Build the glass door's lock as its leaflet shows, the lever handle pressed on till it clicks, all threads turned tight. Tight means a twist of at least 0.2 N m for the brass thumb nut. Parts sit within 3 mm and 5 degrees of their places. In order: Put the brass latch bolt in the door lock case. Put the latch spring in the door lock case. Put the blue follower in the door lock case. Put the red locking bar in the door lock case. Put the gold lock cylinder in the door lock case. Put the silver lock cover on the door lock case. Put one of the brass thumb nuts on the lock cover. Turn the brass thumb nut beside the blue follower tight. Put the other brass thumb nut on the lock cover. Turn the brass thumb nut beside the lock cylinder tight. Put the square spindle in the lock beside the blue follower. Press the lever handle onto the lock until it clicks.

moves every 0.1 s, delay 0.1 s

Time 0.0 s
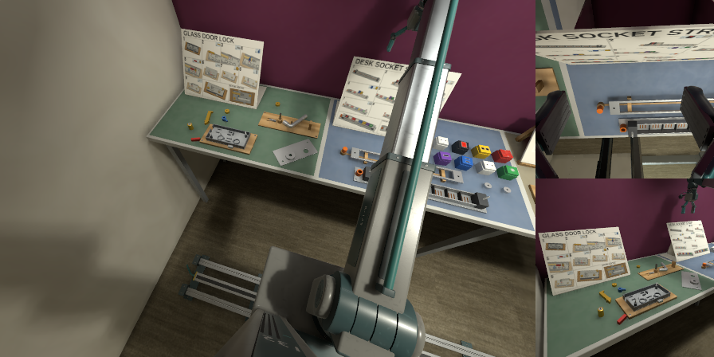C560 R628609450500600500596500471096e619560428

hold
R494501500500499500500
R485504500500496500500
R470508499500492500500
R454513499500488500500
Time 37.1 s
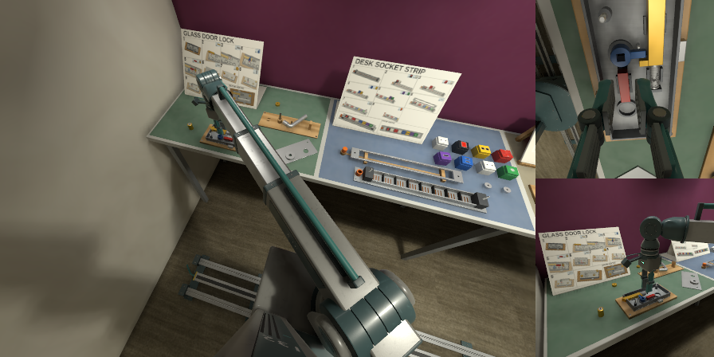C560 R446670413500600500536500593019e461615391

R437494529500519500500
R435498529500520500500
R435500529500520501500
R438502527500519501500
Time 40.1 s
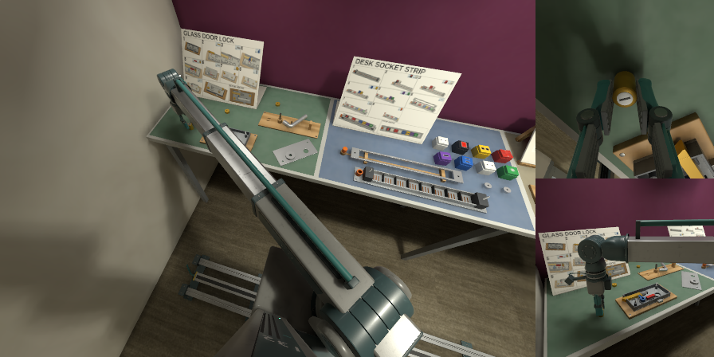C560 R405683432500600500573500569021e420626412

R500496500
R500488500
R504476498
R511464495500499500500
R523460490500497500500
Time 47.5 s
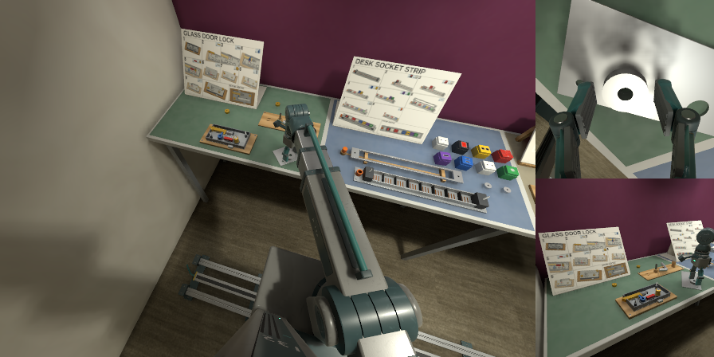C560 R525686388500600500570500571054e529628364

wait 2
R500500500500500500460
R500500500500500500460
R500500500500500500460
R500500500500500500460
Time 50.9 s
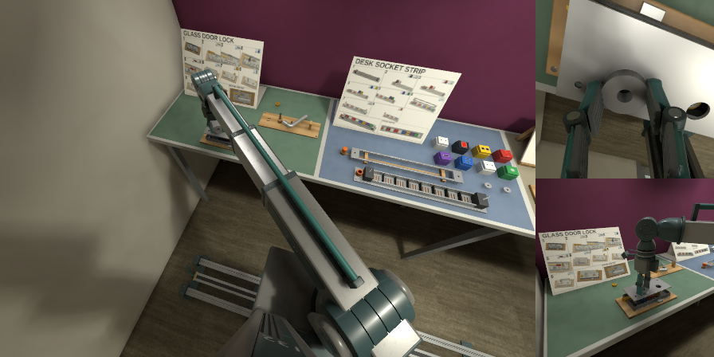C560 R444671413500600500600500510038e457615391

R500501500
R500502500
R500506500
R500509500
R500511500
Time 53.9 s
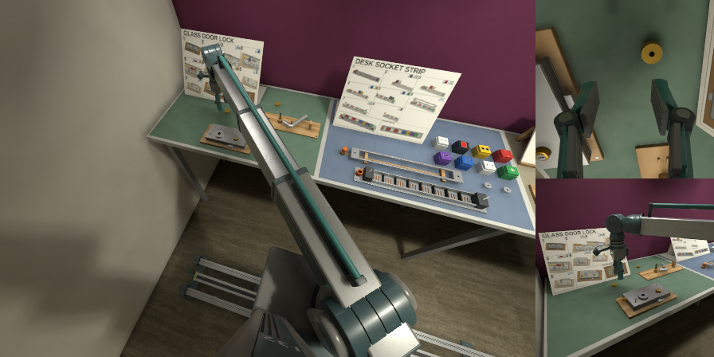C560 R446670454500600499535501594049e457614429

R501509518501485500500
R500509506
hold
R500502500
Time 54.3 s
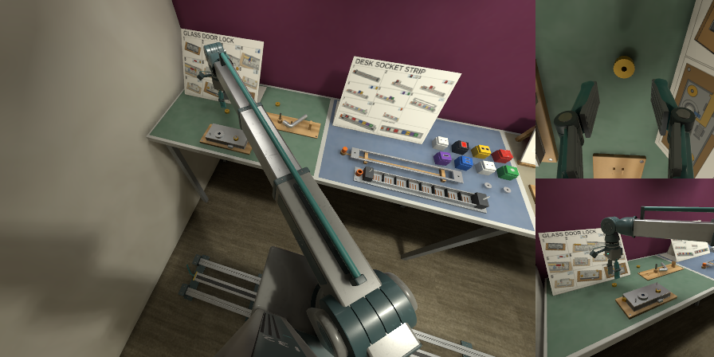C560 R447673460500600500516500599049e457617437

hold
hold
R500507500500500500488
R500516499
R500525499
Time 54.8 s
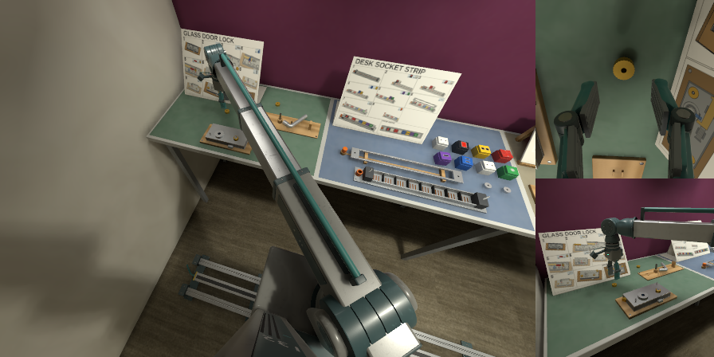C560 R447675460500600500516500599049e457617437

R500528500
R500525500
R500518500
R500509500
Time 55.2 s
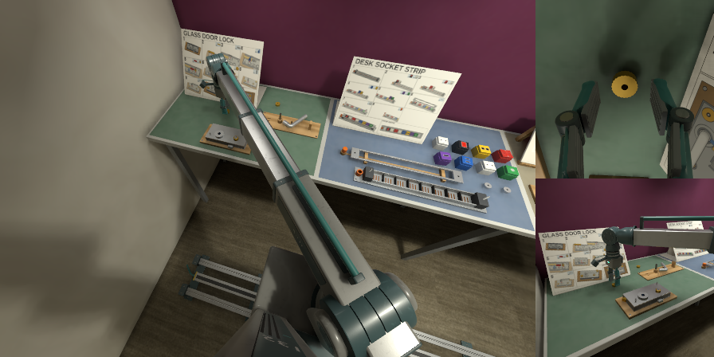C560 R447684460500600500516500599038e457627437

hold
hold
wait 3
R500500500500500500464
hold
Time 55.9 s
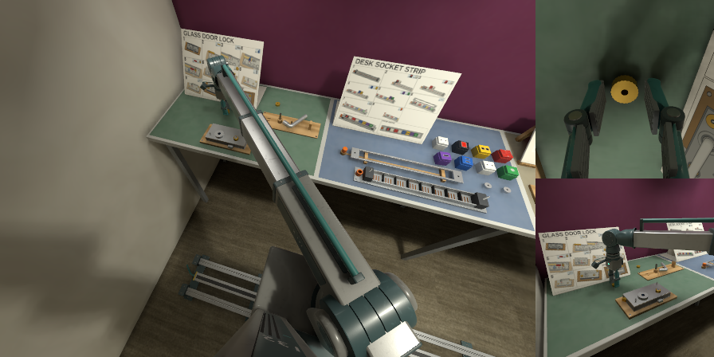C560 R447685460500600500516500599037e457628437

hold
hold
hold
hold
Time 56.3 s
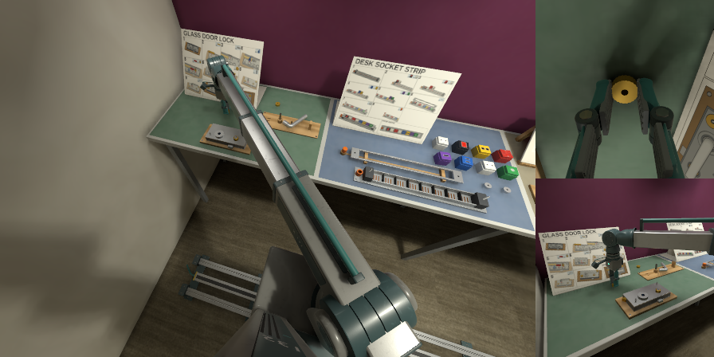C560 R447685460500600500516500599022e457628437

R500497500
R500489500
R500477499500499500500
R499464497500497500500
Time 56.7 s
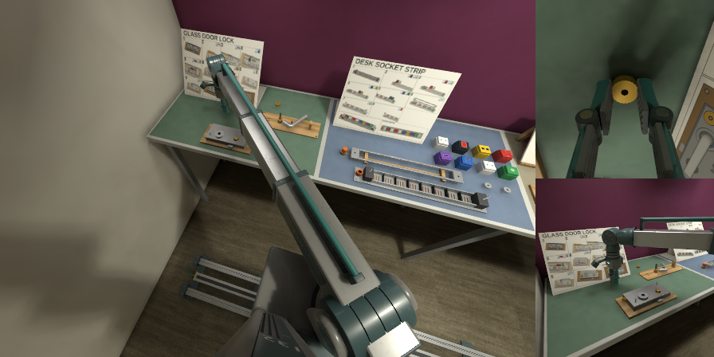C560 R447682460500600500516500599022e457625437

R496456489500488500500
R493454476500475500500
R490463464500462500500
R488478455500452500500
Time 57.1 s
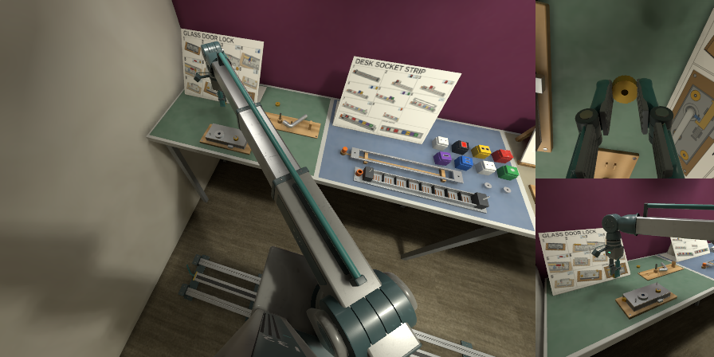C560 R445668455500600500497500600022e456614434

R486491451500447500500
R485498449499445500500
R485500449499445500500
R485500449500445500500
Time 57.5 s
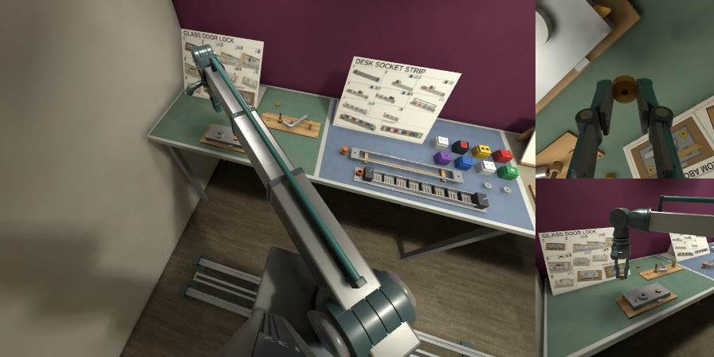C560 R440664437500600500437500578022e453609418

R485501450500446500500
R486502451500447500500
R488506459500455500500
R491512470500467500500
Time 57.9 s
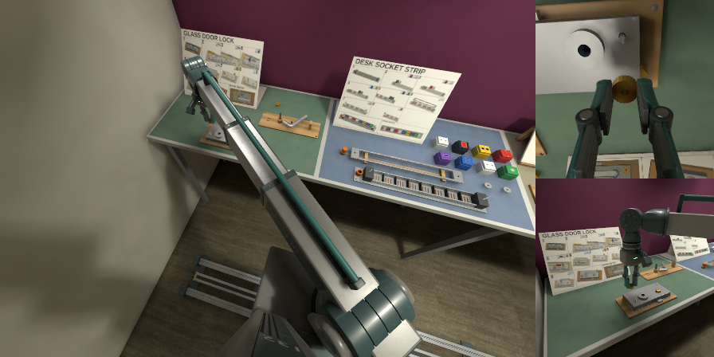C560 R434665418500600500401500517022e448610397

R495515483500480500500
R498514492
R499510497
hold
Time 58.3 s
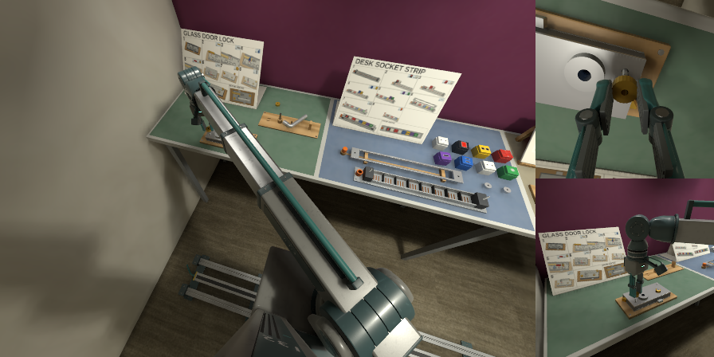C560 R433670413500600500400500499022e447614393

hold
hold
R501501500
R501502500
R501504500
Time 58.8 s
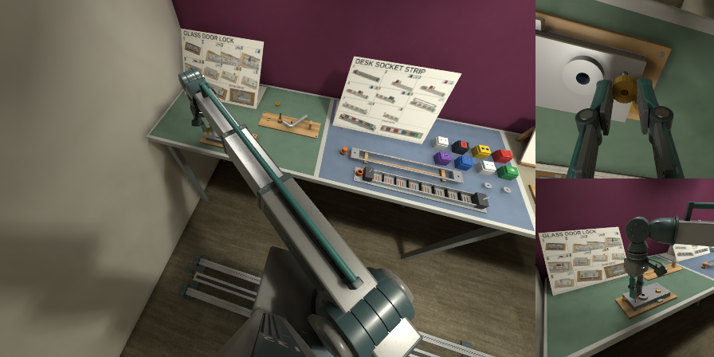C560 R433671413500600500400500499022e447615392

R500507500
R500508500
R500509500
R500507500
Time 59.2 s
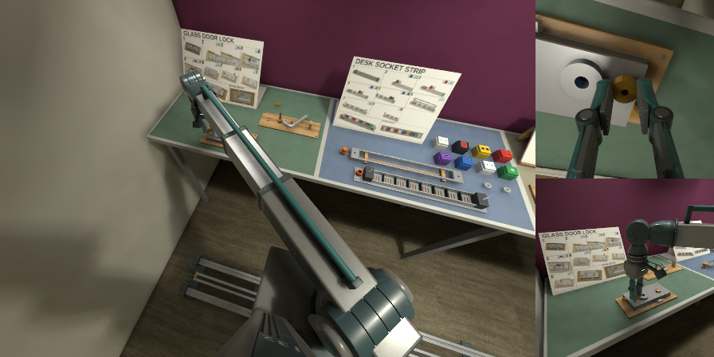C560 R433673413500600500400500499022e447617392

R500506500500501500500
R500503500500507500500
R500502500500517500500
R500502500500536500500
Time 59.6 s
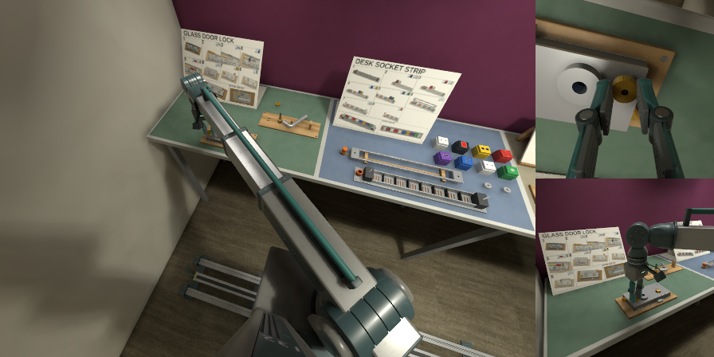C560 R433675414500600500400500508022e447618393

R500502500500553500500
R500502500500563500500
R500501500500567500500
R500501500500568500500
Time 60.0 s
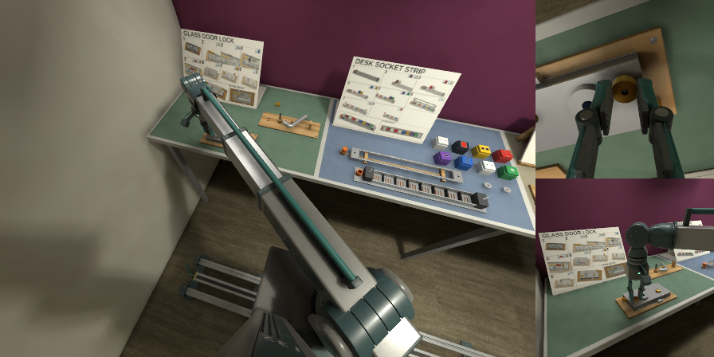C560 R433675414500600500421500562022e447618393

R500501500500569500500
R500501500500569500500
R501501500500569500500
R500501500500569500500
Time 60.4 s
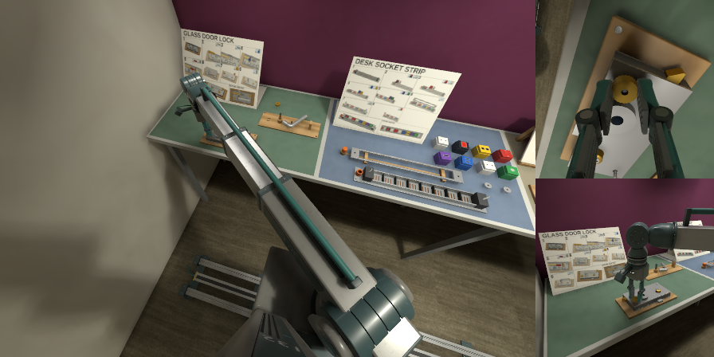C560 R433675413500600500493500600022e447618393

R500501500500569500500
R500501500500569500500
R500501500500568500500
R500501500500568500500
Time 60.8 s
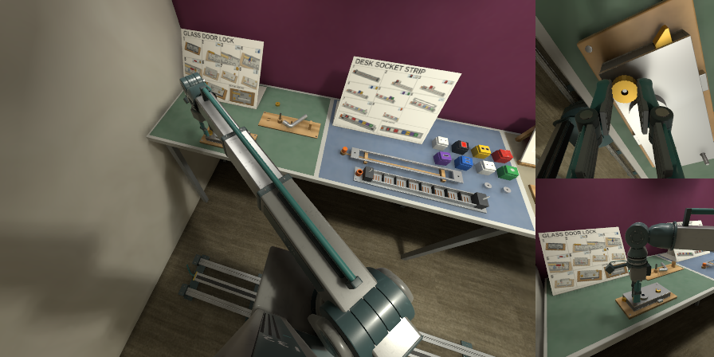C560 R433675413500600500577500564022e447618393

R500501500500568500500
R500501500500569500500
R500501500500569500500
R500501500500568500500
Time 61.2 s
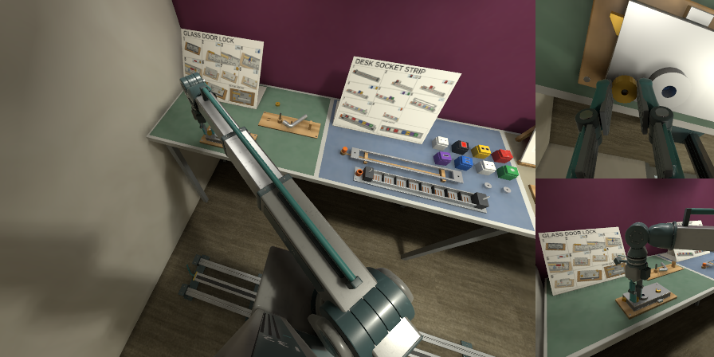C560 R433675413500600500600500496022e447618393

R500501500500568500500
R500501500500568500500
R500501500500568500500
R500501500500568500500
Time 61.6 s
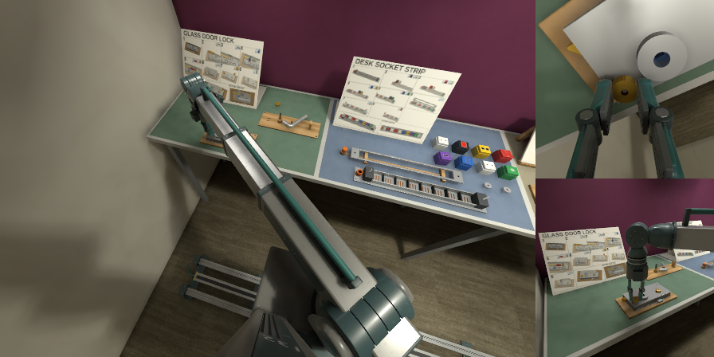C560 R433675414500600500556500417022e447619393

R500501500500569500500
R500501500500569500500
R500501500500567500500
R500501500500561500500
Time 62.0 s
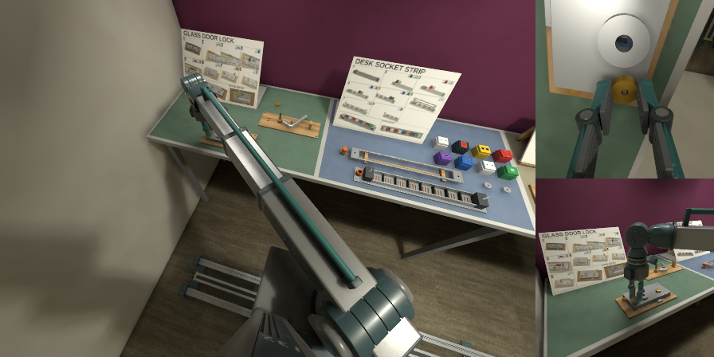C560 R433675414500600500486500401022e447619393

R500501500500552500500
R500501500500534500500
R500501500500517500500
hold
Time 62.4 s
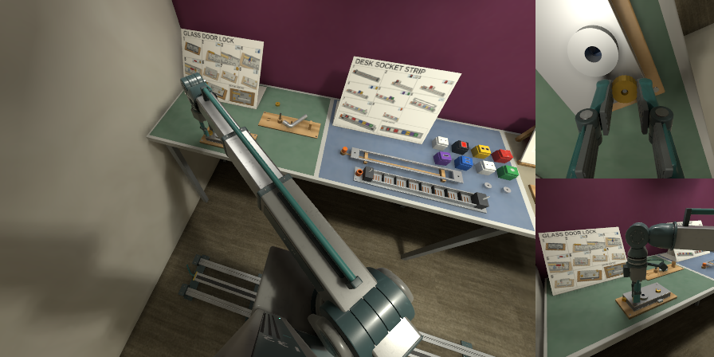C560 R433675414500600500434500425022e447619393

hold
hold
R500501500500497500510
R500501500500492500509
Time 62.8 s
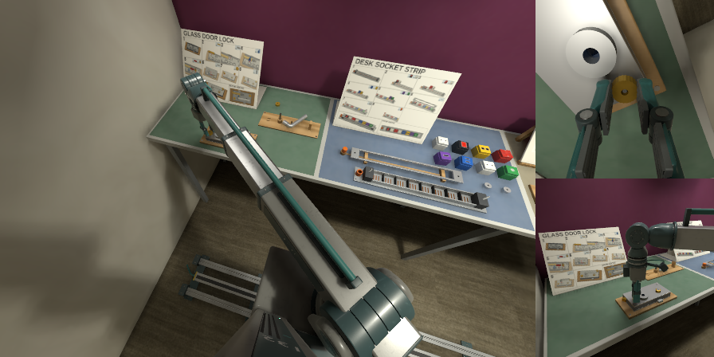C560 R433675414500600500433500426022e447619393

R500501500500481500500
R500500500500469500500
R500499500500455500500
R500499500500443500500
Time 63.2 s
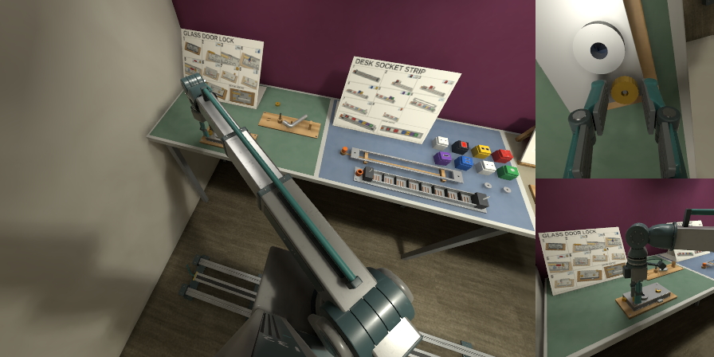C560 R433675413500600500462500408031e447619393

R500500500500437500500
R500500500500434500500
R500500500500433500500
R500500500500433500500
